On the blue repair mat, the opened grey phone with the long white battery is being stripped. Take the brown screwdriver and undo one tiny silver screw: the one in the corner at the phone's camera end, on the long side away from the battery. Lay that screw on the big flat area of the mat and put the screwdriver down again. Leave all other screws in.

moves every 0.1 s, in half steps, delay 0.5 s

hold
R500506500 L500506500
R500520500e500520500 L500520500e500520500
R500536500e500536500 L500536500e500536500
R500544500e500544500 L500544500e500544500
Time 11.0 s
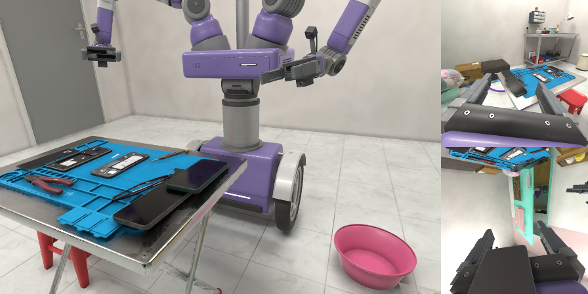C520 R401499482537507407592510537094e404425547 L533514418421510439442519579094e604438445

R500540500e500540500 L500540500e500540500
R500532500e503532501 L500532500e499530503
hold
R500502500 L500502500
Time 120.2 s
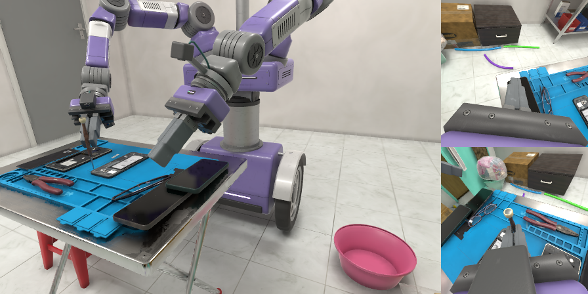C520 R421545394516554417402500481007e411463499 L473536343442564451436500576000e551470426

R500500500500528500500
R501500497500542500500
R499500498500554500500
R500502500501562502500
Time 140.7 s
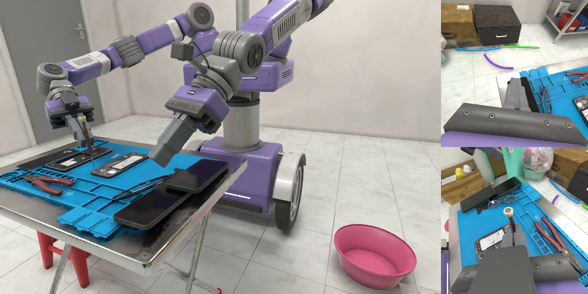C520 R421545394556556439426501432007e418496497 L473536343442564451435500576000e552470426

R504500500499542498500e469418511
R504502500499532498500
R504500500499522498500
R512506500502514499500
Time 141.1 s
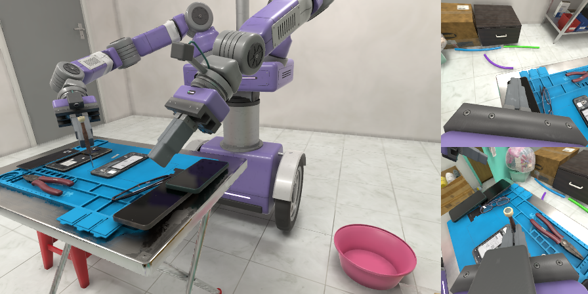C520 R420545394541556428413500450007e411497507 L473536343441564451436500576000e552470426

R501500502502516499500
R494496501500518500500
R488494500500518500500
R494502501500518500500
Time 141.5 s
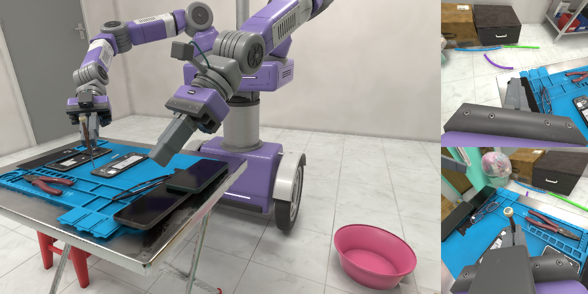C520 R421545394521556419403500475007e405483510 L473536343441564451435500576000e552470426

R496502500501518502500
R498502501501516502500
R500502500500520500500
R502502499500534500500
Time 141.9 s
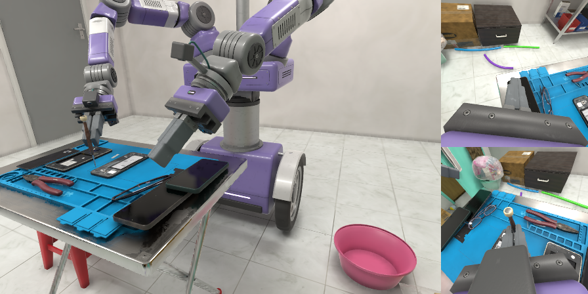C520 R422545394512555418401501486007e412461497 L473536343441564450435500576000e551470426

R502502499501548502500
R500500500501556502500
R500502500500560500500
R500504500500564500500
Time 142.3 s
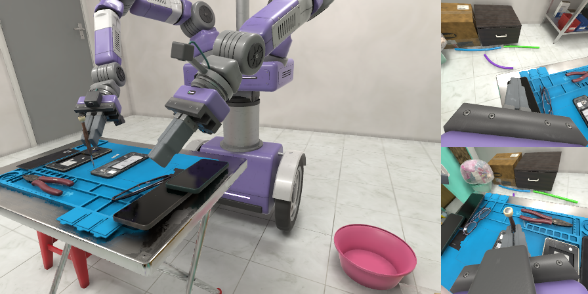C520 R421545395501556417400501500007e419454490 L473536343442564450435500576000e551470426

R502504499501566502500e599512455
R503502498501566502500e569526468
R506504499502566499500e538544478
R504506500501568497500
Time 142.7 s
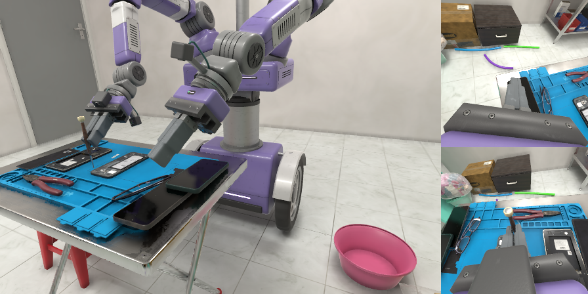C520 R421545394472555422406501534007e435448479 L473536343442564450435500576000e551470426

R504506502501566497500
R505504501500556500500
R503506501500544500500
R500504500500530500500
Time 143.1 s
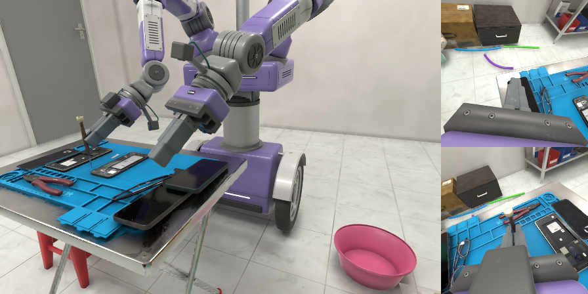C520 R421545394438555444433500574007e454450470 L473536343442564450435500576000e551470426

R500500500500518500500
hold
R500500500
hold
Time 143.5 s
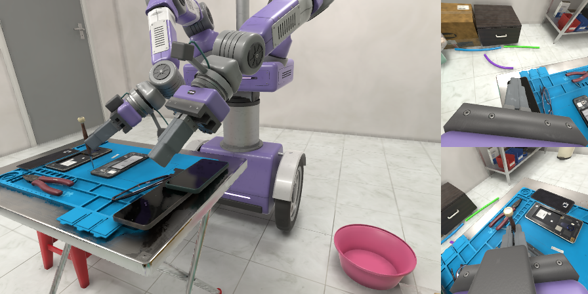C520 R422546394420555477472500596007e462464466 L473536343442564450435500576000e552470426

hold
R500500500499500503500
R500502500499500505500
hold
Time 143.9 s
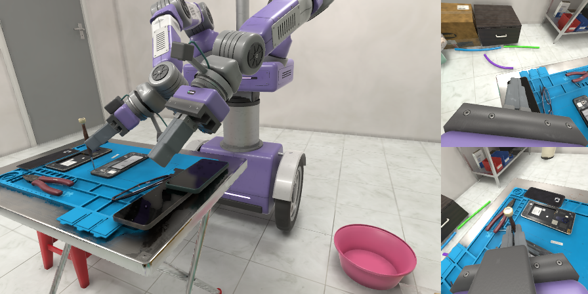C520 R422546394418556486483500599007e465472465 L473536343442564451435500576000e552470426

R499502498
R500504500
hold
hold
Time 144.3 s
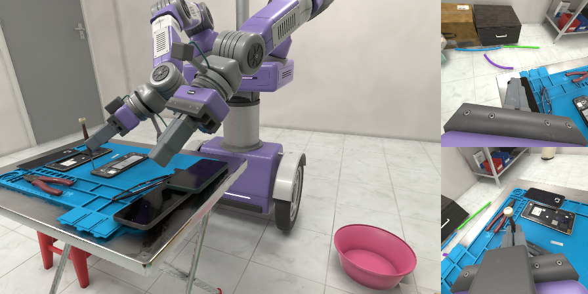C520 R422546394417555486483500599007e465472465 L473536343442564451435500576000e552470426

hold
R500504500
R500506500
R500508500499496498500
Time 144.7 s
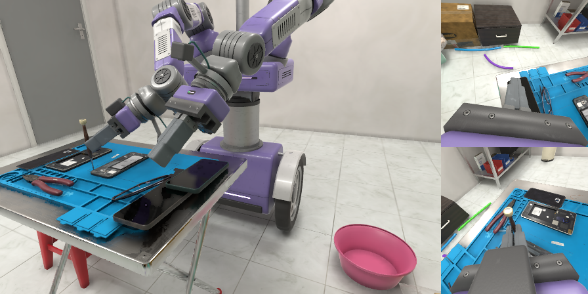C520 R422547394417553486483500599007e466474465 L473536343442564451435500576000e552470426

R500508500499492498500
R501508502501486497500
R501508502502480499500
R501508502502476499500
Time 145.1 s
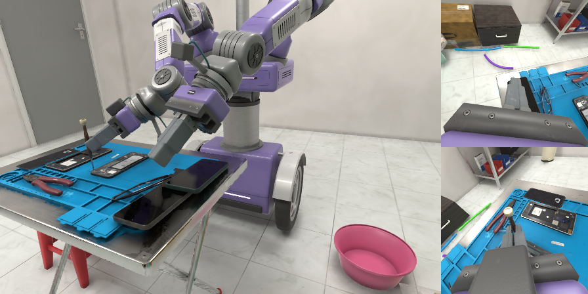C520 R422547394416553486483500599007e466474465 L473536343441564450435500576000e552470426

R499508503501472497500
R499508503501470497500
R499508503501470497500
R499508503502472496500
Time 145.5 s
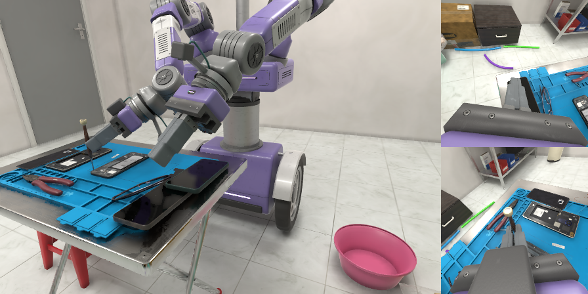C520 R422547394418553479475500597007e465470465 L473536343441564450435500576000e552470426

R499508503503472498500
R499508503502470499500
R499508503502470499500
R499508503502472496500
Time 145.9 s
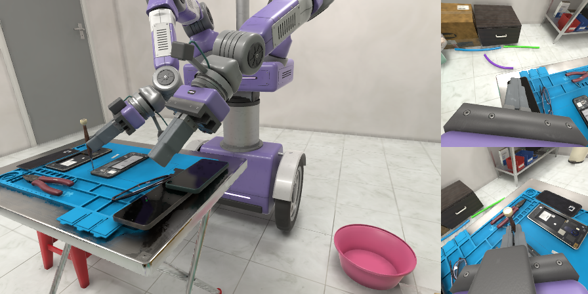C520 R422547394424552462456501590007e461461466 L473536343441564450436500576000e552470426

R499506503502472496500
R499506503502470499500
R499506503502470499500
R498506501503470498500
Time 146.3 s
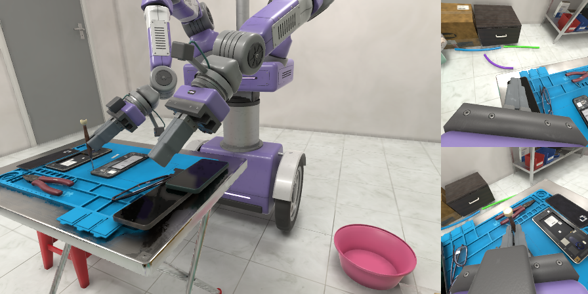C520 R422547394434552446437500578007e458455467 L473536343441564450436500576000e552470426

R498504501503470498500
R499504503502470499500
R499504503502470499500
R498504501502470499500
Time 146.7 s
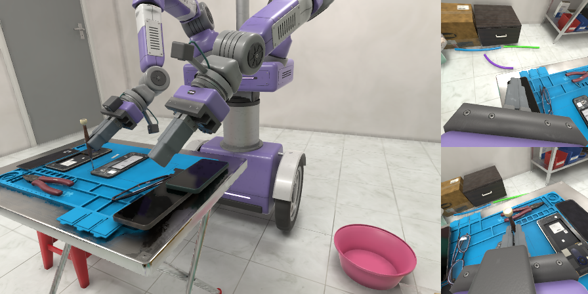C520 R422547395447552433422500563007e452451470 L473536343441564450436500576000e552470426

R497502499502472499500
R498502501500474500500
R498500501500478500500
R498500501501482502500
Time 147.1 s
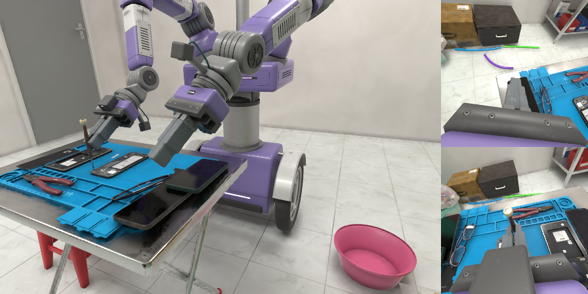C520 R421547395463553424410500544007e444450474 L473536343441564451436500576000e552470426

R497498499501488502500
R497496499500494500500
R500494500
R500492500
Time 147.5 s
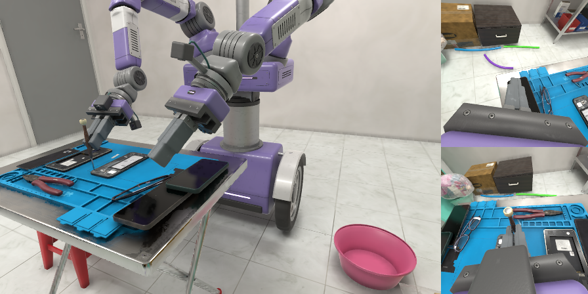C520 R421547395479553418403501525007e434450479 L473536343441564451435500576000e552470426

R500492500
R500494500
R500496500
hold
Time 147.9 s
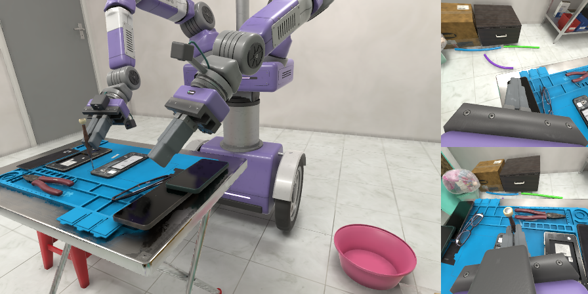C520 R421546395485553417402500518007e430451482 L473536343442564451435500576000e552470426

hold
hold
R502500499500506500500
R502500499502514499500
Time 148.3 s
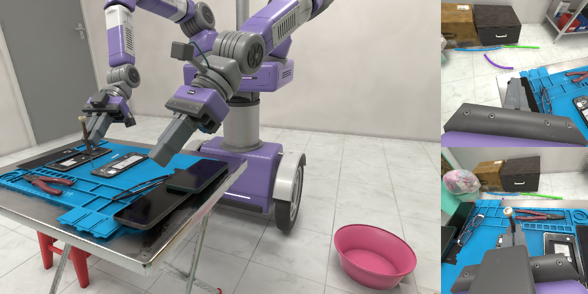C520 R421545395485553417402500518007e430449482 L473536343442564451435500576000e552470426

R502500499502528499500
R500500500500542500500
R502500499501554502500
R500502500501562502500e595506455
R501500497499566503500e582522463
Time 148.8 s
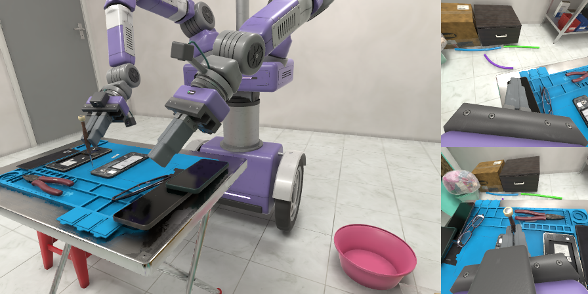C520 R421545395484553417402500519007e431449482 L473536343442564450435500576000e552470426

R502502499500568500500e560536471
R503506501500568500500
R503506501500566500500
R504506500500558500500
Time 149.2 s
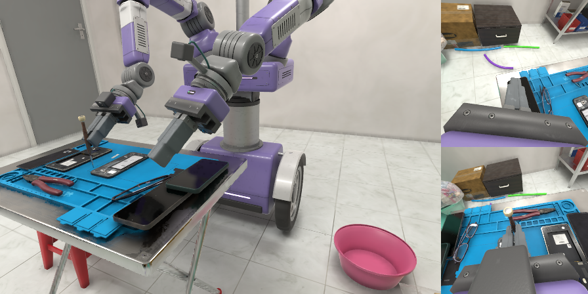C520 R421545394461554425411501546007e445447474 L473536343442564450435500576000e552470426

R501506502502550499500
R499506503502538499500
R500504500500524500500
R500502500498512501500
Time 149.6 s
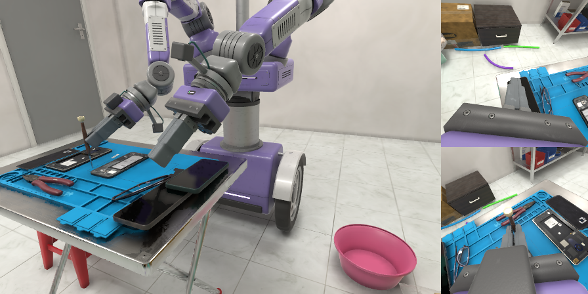C520 R421545394430553453444500583007e459454467 L473536343442564450435500576000e552470426

hold
R500502500
hold
R500504500
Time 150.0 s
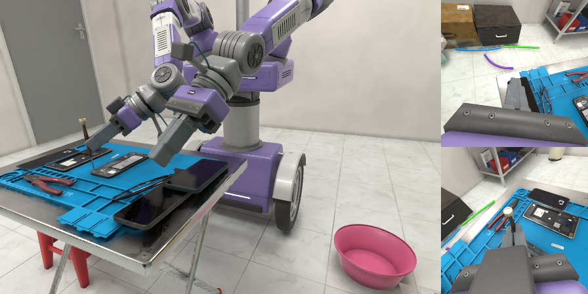C520 R422546394418554480476500597007e465470465 L473536343442564450435500576000e552470426

hold
hold
R499500498
R499498498
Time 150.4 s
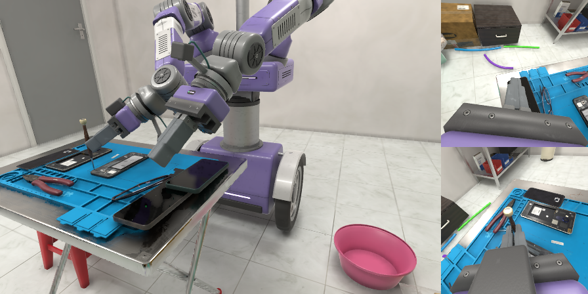C520 R422547394417554486484500599007e467474465 L473536343442564450435500576000e552470426

hold
hold
hold
R499502498
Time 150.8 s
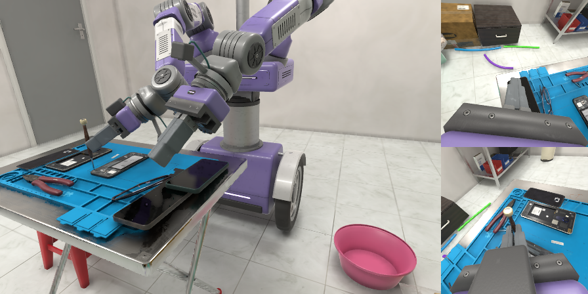C520 R422547394417553486484500599007e467474465 L473536343441564450435500576000e552470426

hold
R500504500
hold
hold
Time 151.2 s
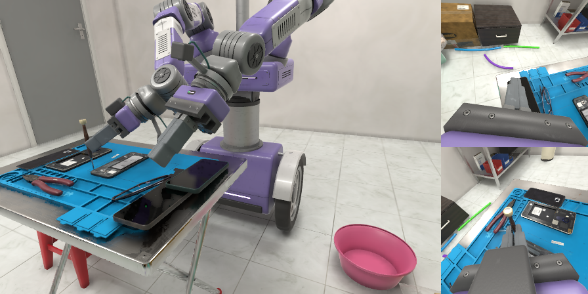C520 R422547394417554486484500599007e467474465 L473536343442564451435500576000e552470426

R501504502
R501506502
R501508502502494499500
R501508502502490499500
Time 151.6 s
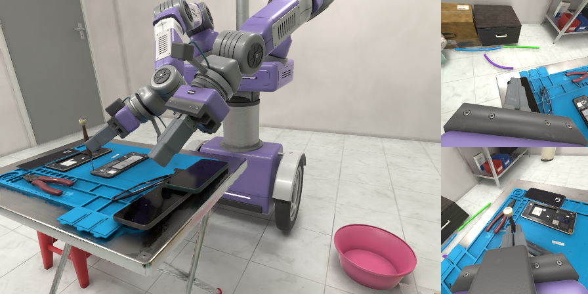C520 R422547394417554486484500599007e467474465 L473536343442564450435500576000e552470426

R501508502501484497500
R501508502501478497500
R501508502501474497500
R499508503501472497500
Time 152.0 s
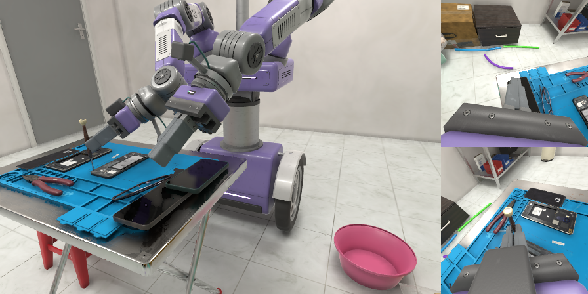C520 R422547394417553486483500599007e467474465 L473536343441564450435500576000e552470426

R500508504502470496500
R500508504503468498500
R500508504502468499500
R500508504502468499500
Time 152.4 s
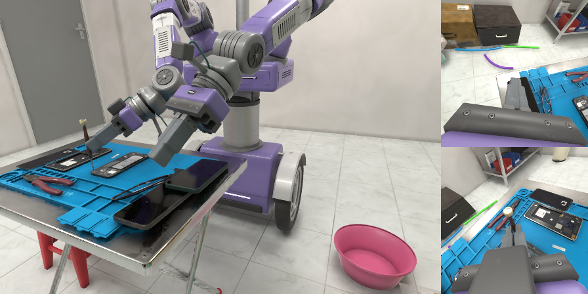C520 R422547394419553474470500595007e465467465 L473536343441564450435500576000e552470426

R499508503503470498500
R499508503503470498500
R499508503503468498500
R500508504503468498500
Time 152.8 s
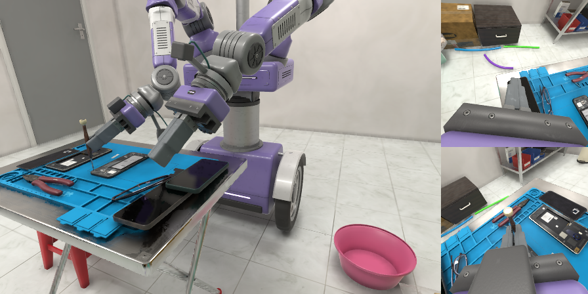C520 R422547394427553456449500586007e462458466 L473536343441564450436500576000e552470426

R500508504502470499500
R499508503502470499500
R499508503503468498500
R499506503503468498500
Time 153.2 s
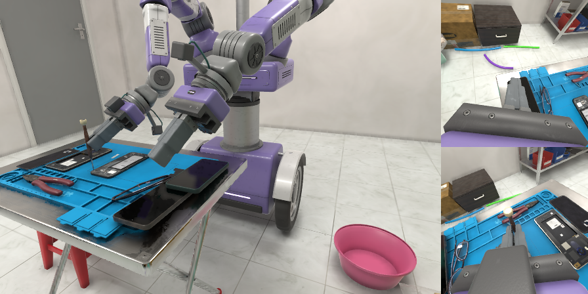C520 R422547394439553441431500572007e458453468 L473536343441564451436500576000e552470426

R499506503503468498500
R499506503502468499500
R498504501502468499500
R498504501502468499500
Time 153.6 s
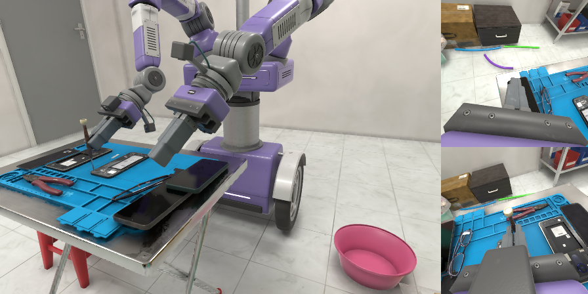C520 R422547394454553429416500554007e450450471 L473536343441564450436500576000e552470426

R500502500503470501500
R500502500503470501500
R500502500502472499500
R497498499500474500500
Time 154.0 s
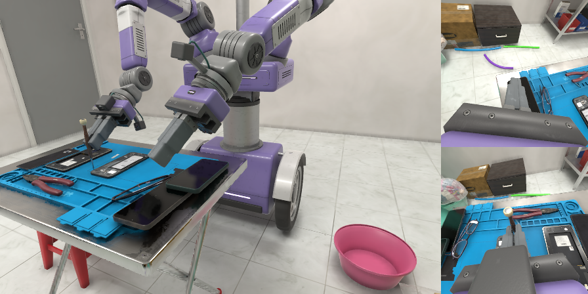C520 R421547395472553420406501533007e440449476 L473536343441564450436500576000e552470426

R498498501498480501500
R497496499498488501500
R500496500500494500500
R500494500
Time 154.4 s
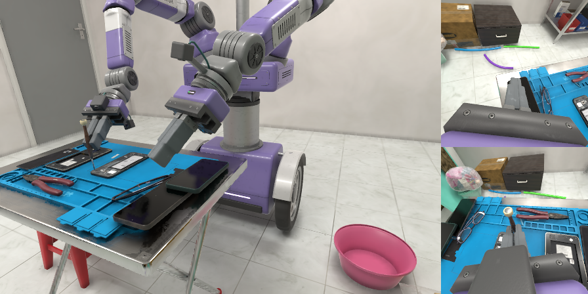C520 R421547394491554416401500511007e430451482 L473536343441564451436500576000e552470426

R500492500
R500490500
hold
R500496500
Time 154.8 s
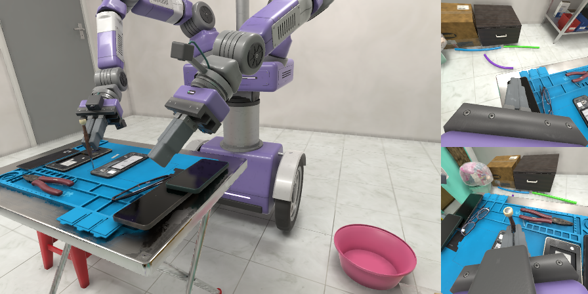C520 R421547394501554416400500499007e423454487 L473536343442564451435500576000e552470426

hold
hold
hold
R500500500500506500500
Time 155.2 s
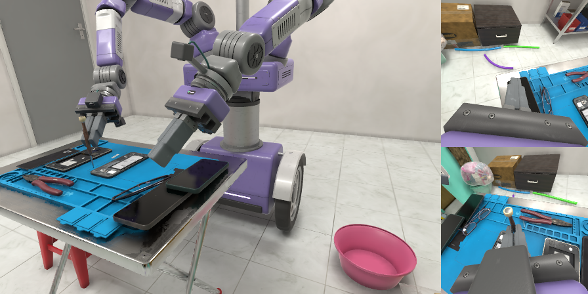C520 R421545395501554416400500498007e422453488 L473536343442564451435500576000e552470426

R500500500500514500500
R502500499500526500500
R502502499500538500500
R502502499500548500500
R500502500501558502500
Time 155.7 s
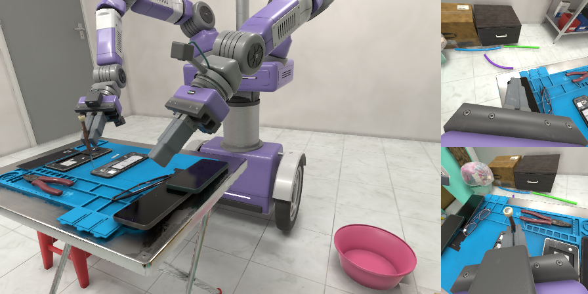C520 R421545395501554416400500498007e422452488 L473536343442564451435500576000e552470426

R498502501501564502500
R500502500501564502500
R501500497500564500500e590520463
R502500496500564500500e557532475
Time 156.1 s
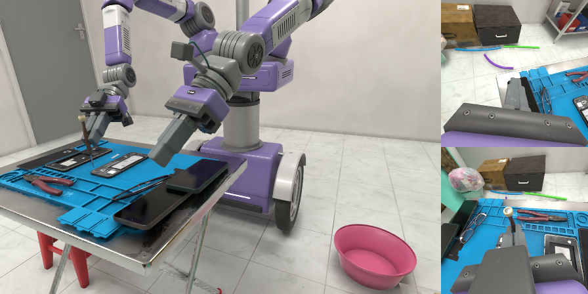C520 R421545394487554417401501516007e431449482 L473536343442564450435500576000e552470426

R503504498500564500500
R503506501500562500500
R504504500500558500500
R501504502502550499500
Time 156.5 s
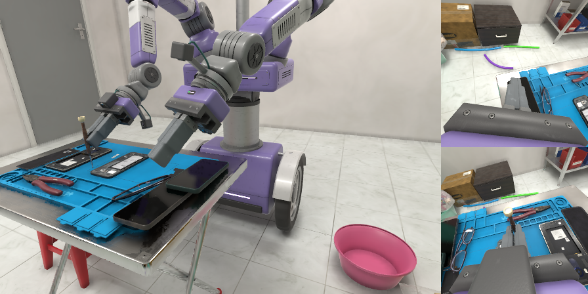C520 R421545394452554431418500557007e452448471 L473536343442564451435500576000e551470426

R499506503502538499500
R501502502500526500500
R500500500498514501500
R499500498498506501500
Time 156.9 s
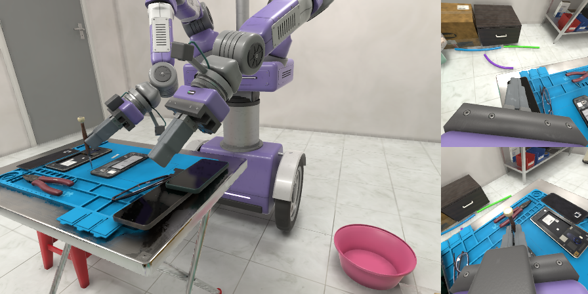C520 R422545394426553460453500588007e463457466 L473536343442564451435500576000e552470426

hold
hold
hold
R500500500
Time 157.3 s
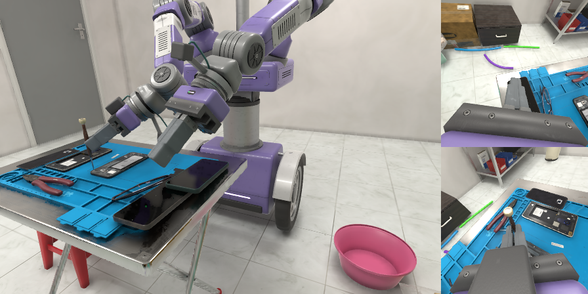C520 R422546394417554484481499598007e467471464 L473536343442564451435500576000e552470426

R501502502
hold
R500502500
R499504498
hold
